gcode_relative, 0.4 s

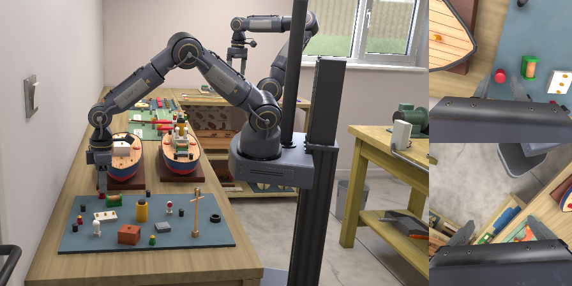R 227 -420 325, 0 1 -100, 43 90 1, 110. L 520 439 50, 0 0 -100, -52 85 0, 41. Base. Camera 4 1571 563, 14 -95 -28, -98 -17 6

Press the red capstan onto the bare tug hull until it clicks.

T2 G91 G1 X-0.1 Y-0.1 Z-19.5
